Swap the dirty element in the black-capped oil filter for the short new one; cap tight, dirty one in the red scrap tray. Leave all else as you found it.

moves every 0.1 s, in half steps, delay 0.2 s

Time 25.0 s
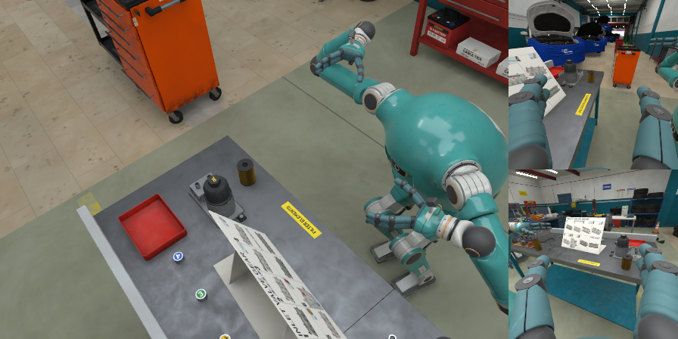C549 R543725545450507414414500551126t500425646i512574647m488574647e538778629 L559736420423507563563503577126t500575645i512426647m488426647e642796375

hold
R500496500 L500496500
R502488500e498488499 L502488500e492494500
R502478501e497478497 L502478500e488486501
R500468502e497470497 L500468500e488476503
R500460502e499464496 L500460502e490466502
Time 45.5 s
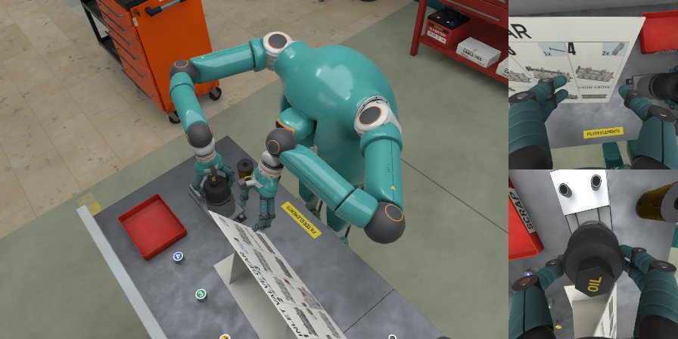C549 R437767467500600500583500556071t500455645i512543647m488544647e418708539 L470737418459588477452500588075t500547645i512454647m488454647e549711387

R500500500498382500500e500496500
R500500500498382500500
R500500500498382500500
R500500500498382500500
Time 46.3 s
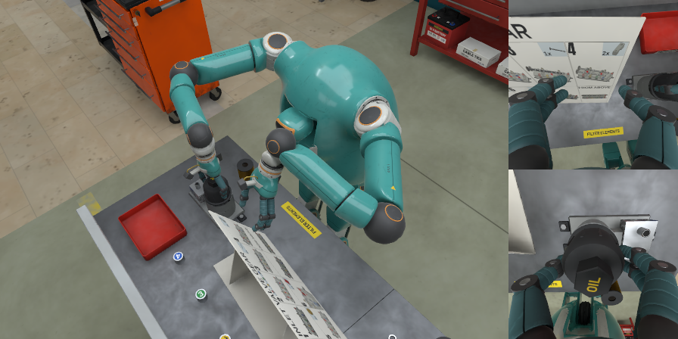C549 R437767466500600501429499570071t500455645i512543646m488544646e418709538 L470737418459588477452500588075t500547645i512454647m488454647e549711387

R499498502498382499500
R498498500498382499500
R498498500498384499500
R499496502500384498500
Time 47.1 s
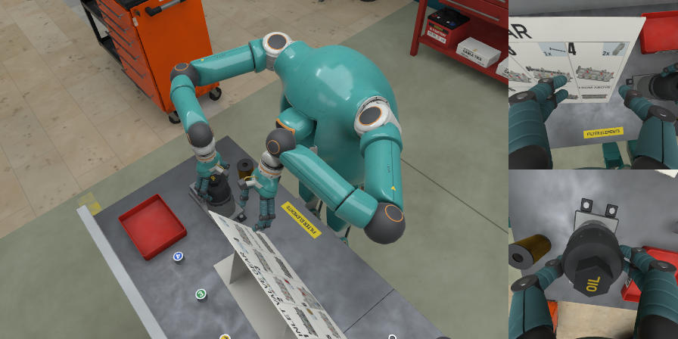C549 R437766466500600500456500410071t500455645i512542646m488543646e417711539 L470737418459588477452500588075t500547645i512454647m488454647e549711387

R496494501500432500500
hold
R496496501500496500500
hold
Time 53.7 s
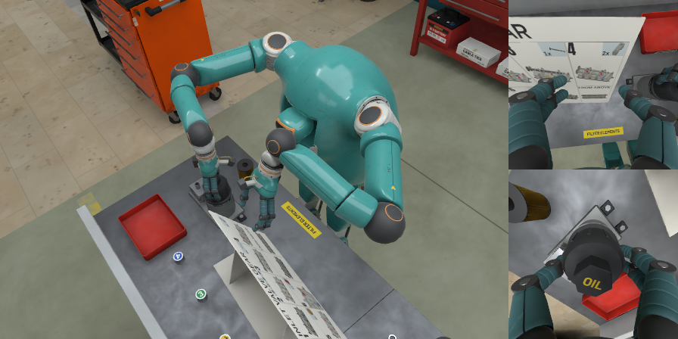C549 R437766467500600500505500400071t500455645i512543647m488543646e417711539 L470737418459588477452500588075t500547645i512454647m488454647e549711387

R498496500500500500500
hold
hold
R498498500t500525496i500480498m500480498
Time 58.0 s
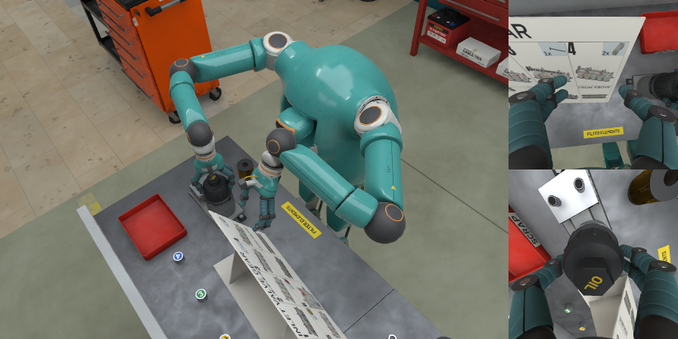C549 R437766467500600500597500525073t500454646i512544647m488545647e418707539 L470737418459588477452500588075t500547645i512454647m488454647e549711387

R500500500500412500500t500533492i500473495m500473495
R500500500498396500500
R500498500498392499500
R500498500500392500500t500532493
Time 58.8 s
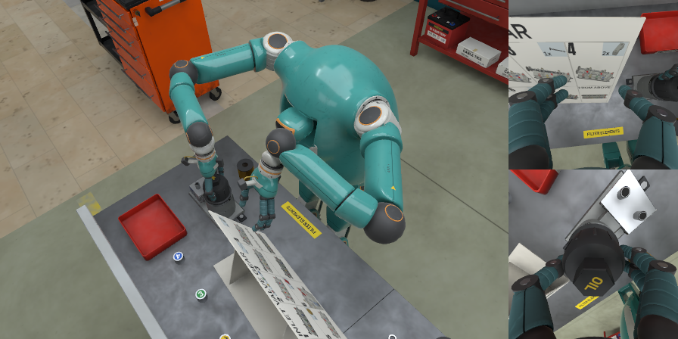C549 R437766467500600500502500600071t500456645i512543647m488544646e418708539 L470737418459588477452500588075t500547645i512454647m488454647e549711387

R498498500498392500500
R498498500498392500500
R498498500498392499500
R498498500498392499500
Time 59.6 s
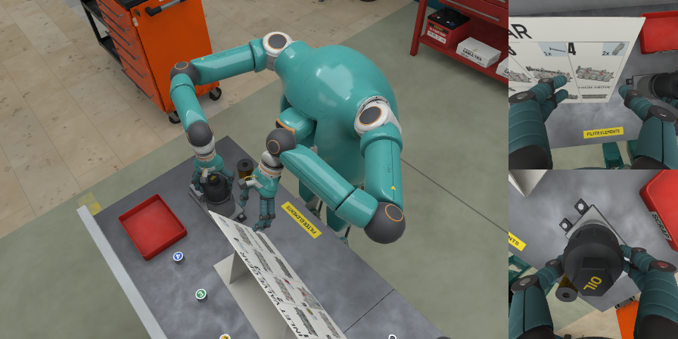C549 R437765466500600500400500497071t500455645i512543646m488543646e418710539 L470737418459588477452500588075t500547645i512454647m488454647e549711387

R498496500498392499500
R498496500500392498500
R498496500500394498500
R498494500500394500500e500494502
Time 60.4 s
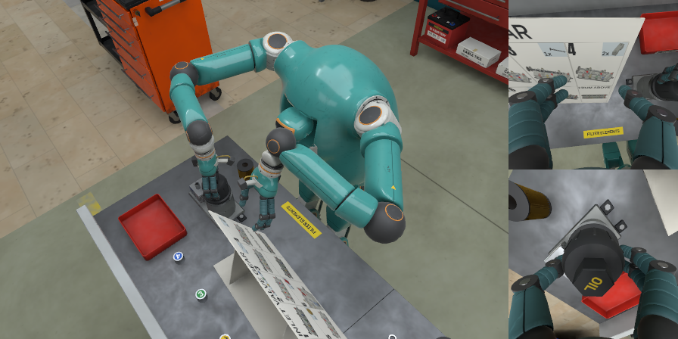C549 R437765467500600500504500400071t500455645i512543646m488543646e418710539 L470737418459588477452500588075t500547645i512454647m488454647e549711387

hold
R500488500500502500500
R500476500 L499500504
R500466500500502502500 L488506529500508500500
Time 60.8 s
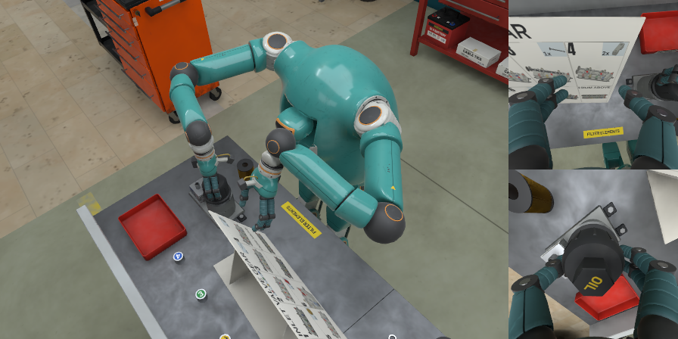C549 R437764467500600500506500400071t500455645i512543646m488543646e417710539 L470737418459588477452500588075t500547645i512454647m488454647e549711387

R502458500500504500500 L475512559500516500500
R500442500500504500500 L466516582500524500500
R495430505500506500500 L461518595500528500500
R483428523495514503500 L458518600500530500500
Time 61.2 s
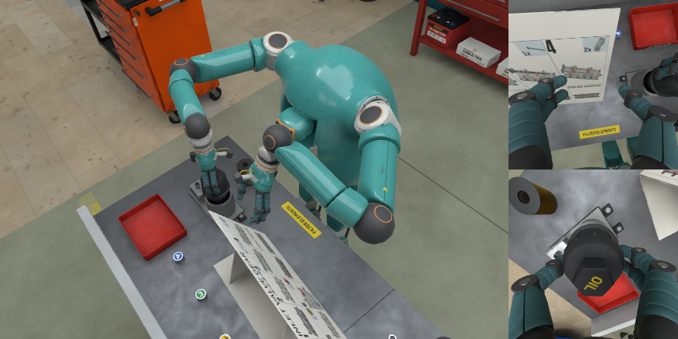C549 R437756467500600500504500400071t500455645i512543646m488543646e418707539 L466739427457588481459500591075t500547645i512454647m488454647e543712388

R465436543490526509500 L458518600502530500500
R446468568484536512500 L458520602502530500500
R432498586479542515500 L460520600500530502500
R428514595477546516500 L465516586500526502500
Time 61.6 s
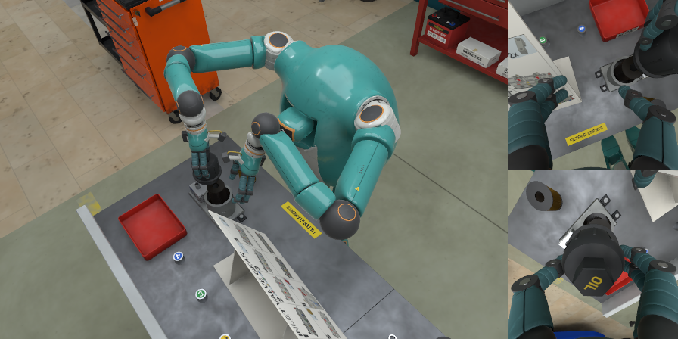C549 R431742473495600495490494401071t500455645i512543646m488543646e417699545 L457743449454589491481500598075t500547645i512454647m488454647e525715394

R429514593479546515500 L471512570500520500500
R437512580481540515500e512498614 L485508541500512500500
R448510566484532512500e517494591
R470506538492518508500
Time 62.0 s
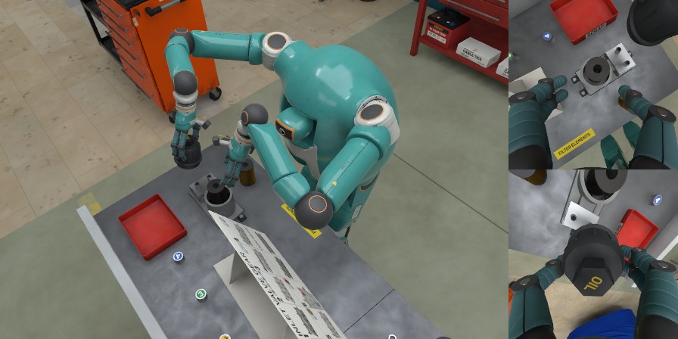C549 R413745495478596481457473414071t500455645i512543646m488543646e415700579 L449746467453588499499501600075t500547645i512454647m488454647e509718404

R490502511499506502500
L500498498
hold
hold
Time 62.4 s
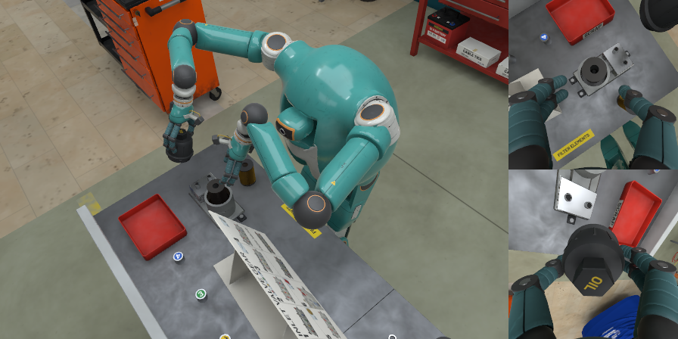C549 R409746499473594479451468419071t500455645i512543646m488543646e417700586 L449746467453588500499500600075t500547645i512454647m488454647e510718404

hold
hold
L488524501t500497500i500503500m500503500
L476550502t500495500i500504500m500504500
L469566501t500498500i500503500m500503500
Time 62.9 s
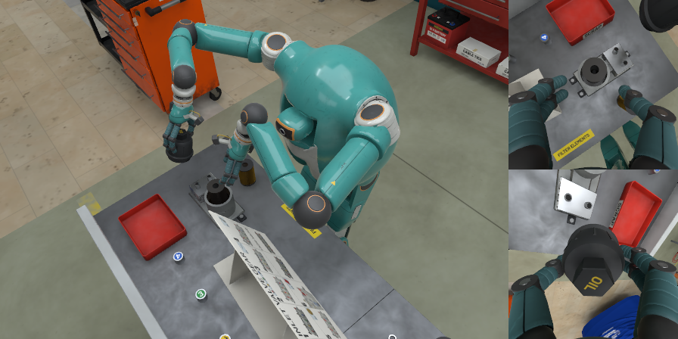C549 R409746499473594480451468419071t500455645i512543646m488543646e417700585 L449747467453588499499500600075t500547645i512454647m488454647e510718404

L467570501t500494500i500505500m500505500
L471562501t500501500i500500501m500500501
L476552502t500501500i500499500m500499500
L482540500
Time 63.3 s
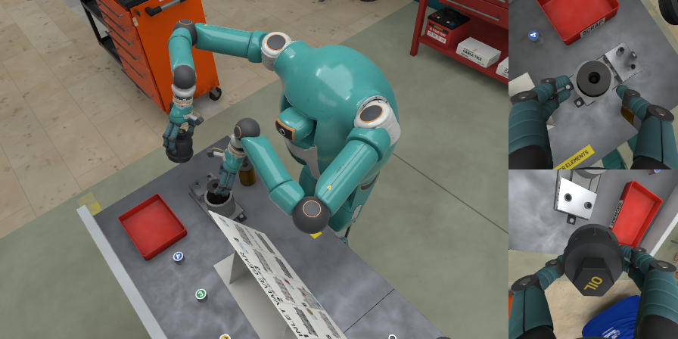C549 R409746499473594480451468419071t500455645i512543646m488543646e417700585 L442761467453589500499500600066t500542645i512458647m488458647e509725405

L486530501
L492516502
L498504500
hold
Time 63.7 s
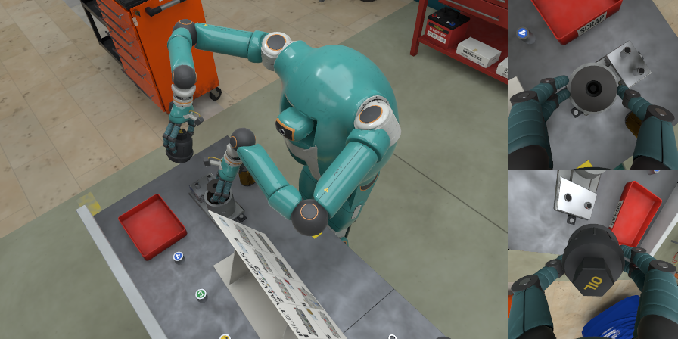C549 R409746499473594480451468419071t500455645i512543646m488543646e417700585 L439769467453588500499500600070t500544645i512457647m488457647e508731407

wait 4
L500500500500502500500t500492500i500508500m500508500
L502500501498504500500t500488500i500512500m500512500
Lt500488500i500512500m500512500
L500500500500500500500t500497500i500503500m500503500
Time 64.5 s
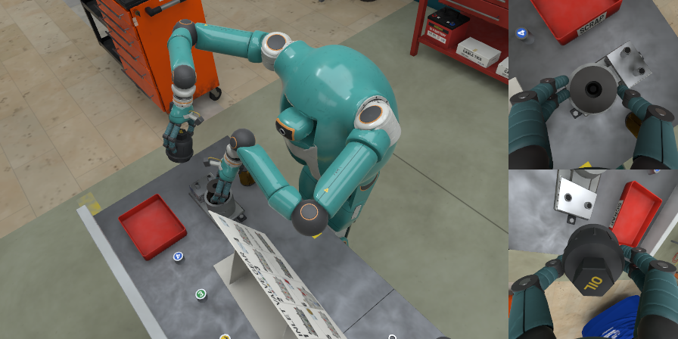C549 R409746499473594480451468419071t500455645i512543646m488543646e417700585 L438769467453588500500500600063t500540646i512460647m488460647e508731407

Lt500488497i500509498m500509498
Lt500476493i500518496m500517496
L500500500500498500500t500469489i500524494m500522494
Lt500471490i500523494
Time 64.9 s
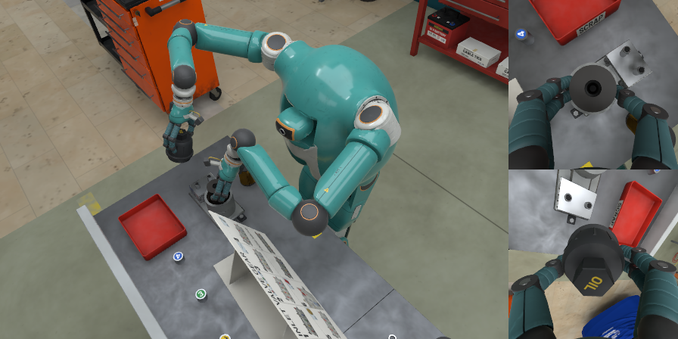C549 R409746499473594480451468419071t500455645i512543646m488543646e417700585 L439769468453588500501501600050t500534645i512466647m488467646e508731407

Lt500471490i500525494m500523494
L500496500502498500500t500472491i500524494
L500484500t500473491m500522495
L500470500500500500500i500523495m500521495
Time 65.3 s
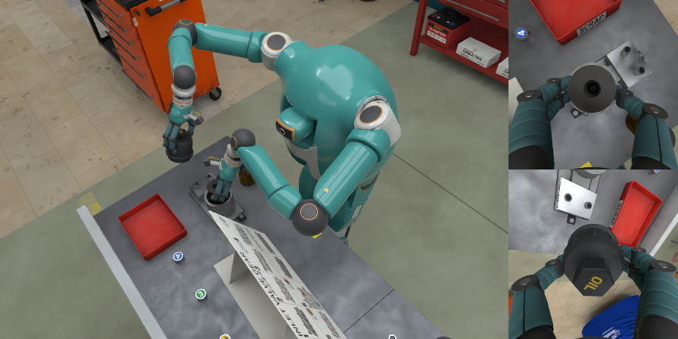C549 R409746499473594480451468419071t500455645i512543646m488543646e417700585 L439769468453588499500500600048t500532645i512466646m488467646e508731407

L500456500t500474492
L500442500i500522495m500520495
L496424499
L486414495
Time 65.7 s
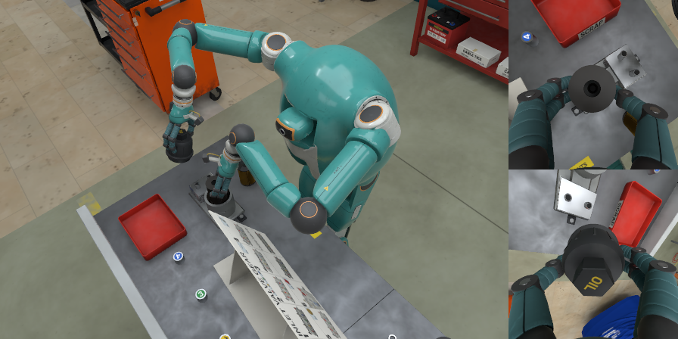C549 R409746499473594480451468419071t500455645i512543646m488543646e417700585 L439762468453588500499500600048t500532645i512466647m488467646e507725407

L452440480500496500500
L419478468500492500500
L400508460500490500500t500475493
R500500500 L398518458500492502500
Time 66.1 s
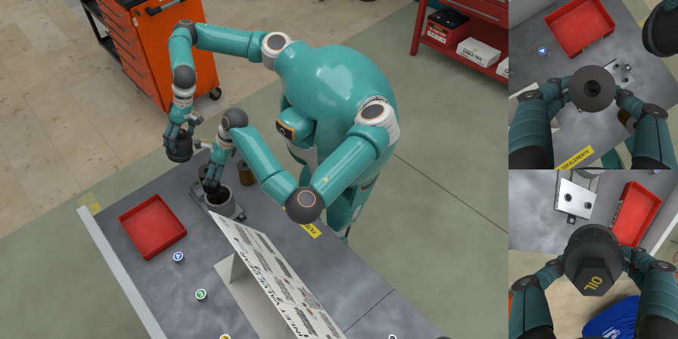C549 R409746499473594480451468419071t500455645i512543646m488543646e417699585 L434748465453588499498500600048t500532645i512466647m488467646e504718408

L400526458500492502500
L400532460499492502500i500521495
L407548462499494502500m500519496
L418564466
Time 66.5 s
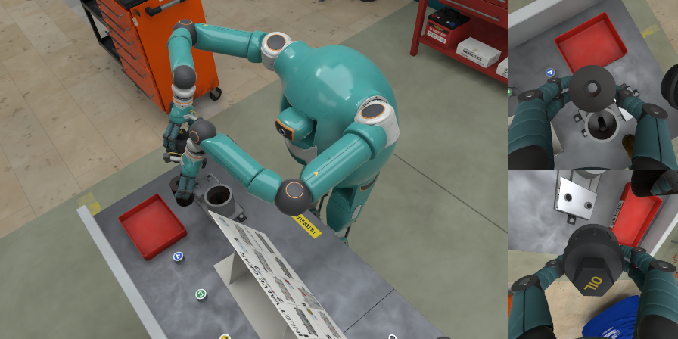C549 R409746499473594480451468419071t500455645i512543646m488543646e417700585 L409752455454589496491499600048t500533645i512466647m488468646e496717418

L434568472t500476493
L450558479
L473536488
hold
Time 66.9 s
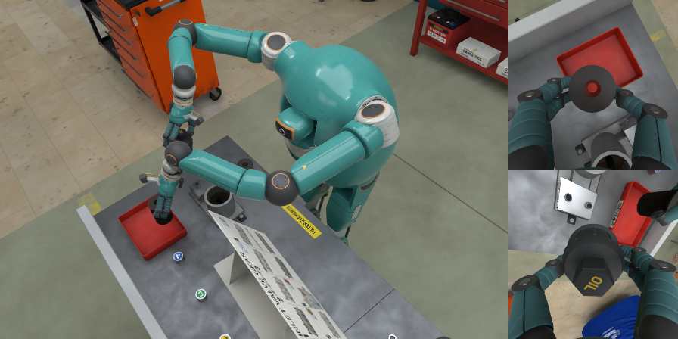C549 R409746499473594480451469419071t500455645i512543646m488543646e417700585 L394763449454589495489499599048t500533645i512466647m488467646e491721425

hold
hold
L500522500
L500542500
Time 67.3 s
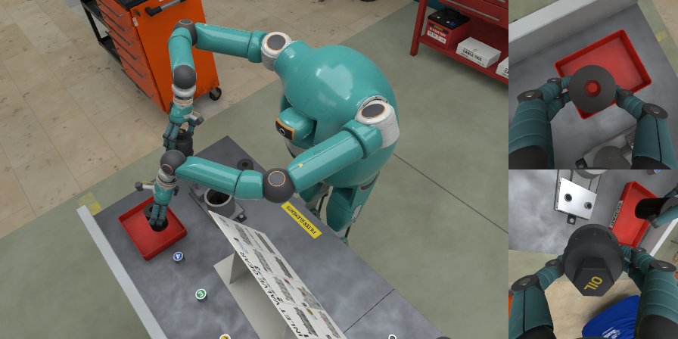C549 R409746499473594480451468419071t500455645i512543646m488543646e417700585 L391768448453588495489500599048t500533645i512466647m488468646e489722428

L500546502
L500536500
L500528500
L502522500
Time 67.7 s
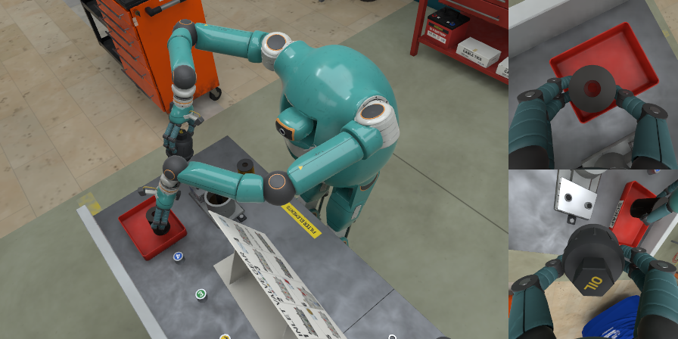C549 R409746499473594480451469419071t500455645i512543646m488543646e417700585 L391776448453588495489500599048t500533645i512466647m488468646e490727429

L500518500
L500514500
L500508500
L500502500
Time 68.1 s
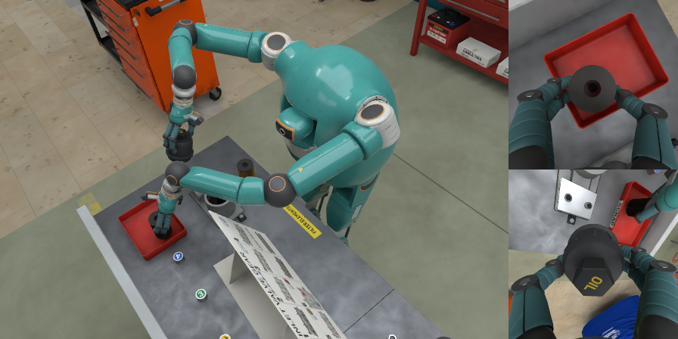C549 R409746499473594480451468419071t500455645i512543646m488543646e417700585 L391781448453588495489500599048t500533645i512466647m488468646e490729429

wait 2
L500502500t500488497i500511498m500510498
Lt500499500i500501500m500501500
Lt500501500i500499500m500499500
Lt500502500i500497500m500497500
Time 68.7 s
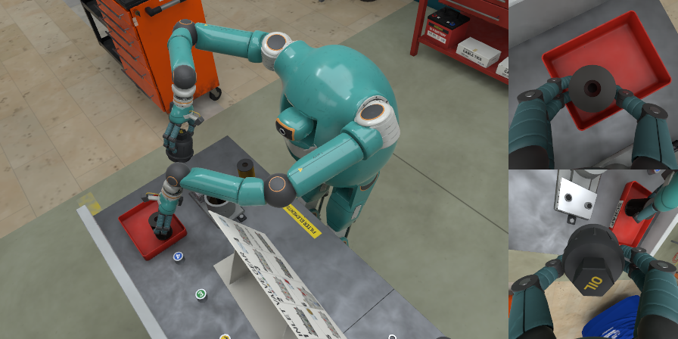C549 R409746499473594480451468419071t500455645i512543646m488543646e417700585 L391781448453588495489500599049t500533645i512466647m488467646e490729429

Lt500503500i500496500m500496500
Lt500508500i500492500m500492500
L504490499t500512500i500490500m500489500
L508480500t500509500
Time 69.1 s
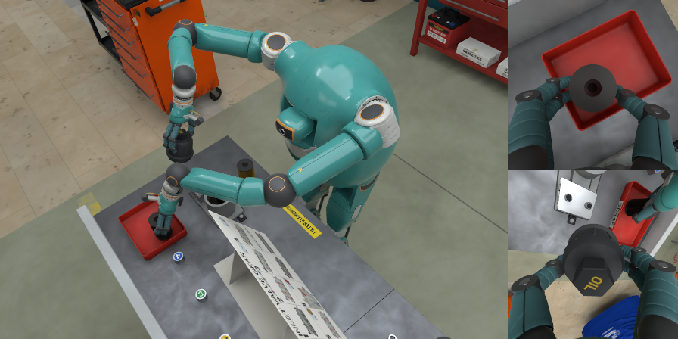C549 R409746499473594480451469419071t500455645i512543646m488543646e417700585 L391781448453588495489500599056t500537645i512463647m488464646e490729429

L511470502e504494489
L511464502
L517452502
L526436504
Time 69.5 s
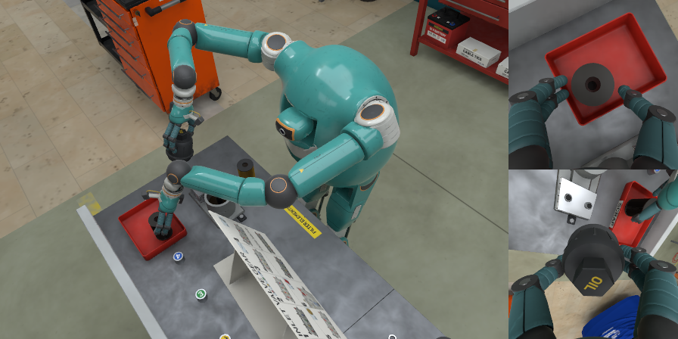C549 R409746499473594480451468419071t500455645i512543646m488543646e417700585 L392777448453588495489500599075t500546645i512454647m488455646e491728427

L539418509
L556410520500502498500
L577430540499520496500
L593462556499536494500
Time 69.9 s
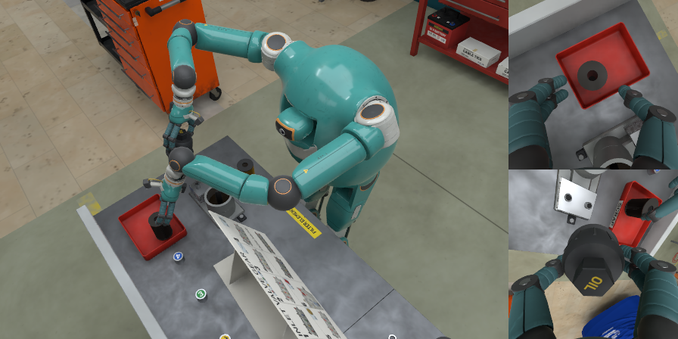C549 R409746499473594480451468419071t500455645i512543646m488543646e417700585 L398764449453588495489500599075t500547645i512454647m488454646e493722422

L601484565500542492500e532508462
L602494569500544492500e528514471
L603498571500544492500
L603498572499544494500
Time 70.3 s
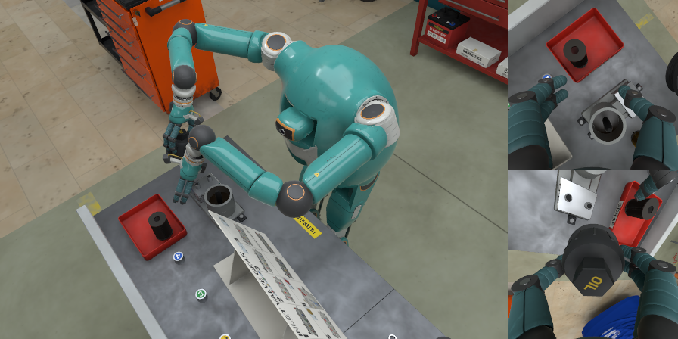C549 R409746499473594480451469419071t500455645i512543646m488543646e417700585 L420753462456590506514501599075t500547645i512454647m488454646e501720411

L603502571499542494500
L605506570500540492500
L604514568501526494500
L602524567501512496500
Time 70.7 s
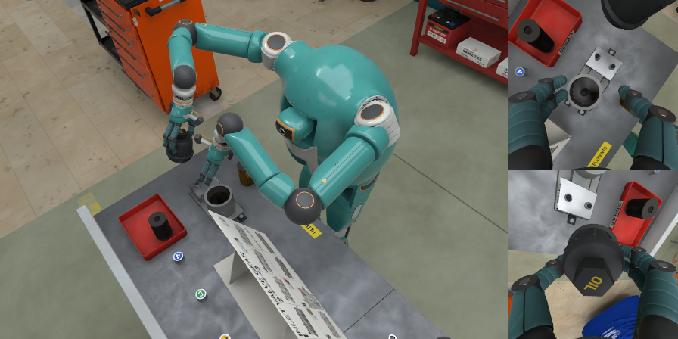C549 R409746499473594480451468419071t500455645i512543646m488543646e417700585 L442753477463591517544501590075t500547645i512454647m488454646e505721408

L591528557
L576524546
L543514527
hold
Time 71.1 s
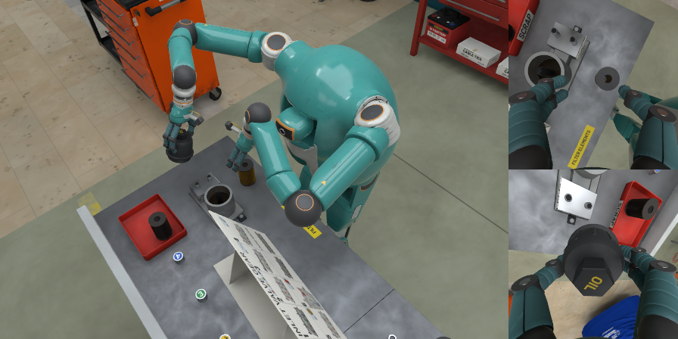C549 R409746499473594480451468419071t500455645i512543646m488543646e417700585 L463757491466592520552500585075t500547645i512454647m488454646e504724410

L500500502
L500500500
hold
hold
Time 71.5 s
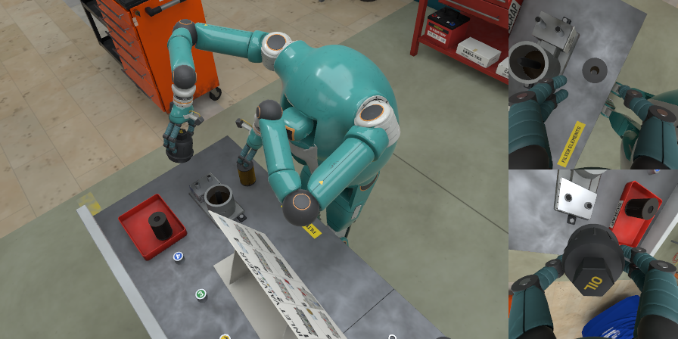C549 R409746499473594480451468419071t500455645i512543646m488543646e417700585 L467758493467592520552500585075t500547645i512454647m488454646e503724411

hold
L490536509t500497500i500501500m500502500
L477574516t500492500i500506500m500506500
L474586519t500497500i500502500m500502500
L477580518t500491500i500507500m500507500
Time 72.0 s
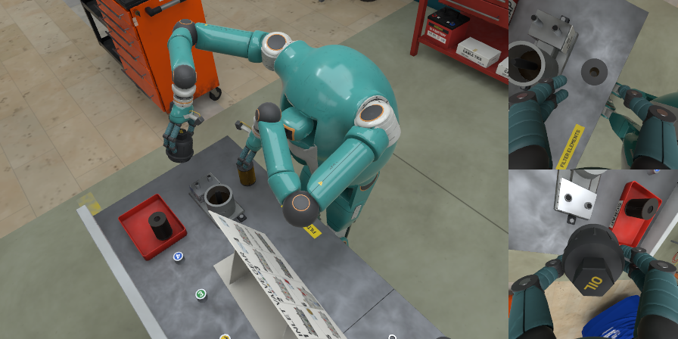C549 R409746499473594480451468419071t500455645i512543646m488543646e417700585 L465766495467592521552499585071t500544645i512455647m488456646e503729412

L483566514t500503500i500499500m500499500
L486548509t500503500i500499500m500499500
L493524504i500498500
hold
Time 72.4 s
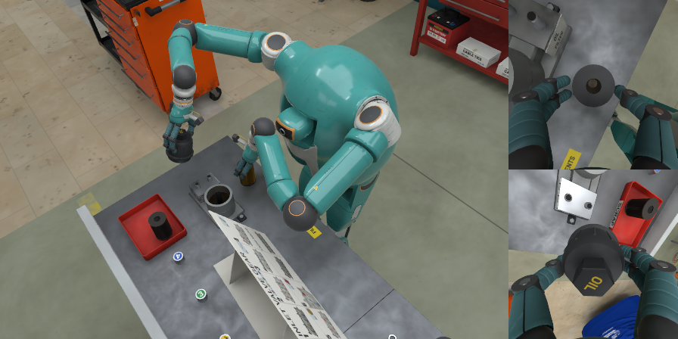C549 R409746499473594480451468419071t500455645i512543646m488543646e417700585 L461780498467592521552499585065t500541645i512459647m488459646e503737415

hold
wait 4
L500500502498502500500t500491500i500508500m500509500
Lt500488500i500512500m500512500
L502500501t500488500i500512500m500512500
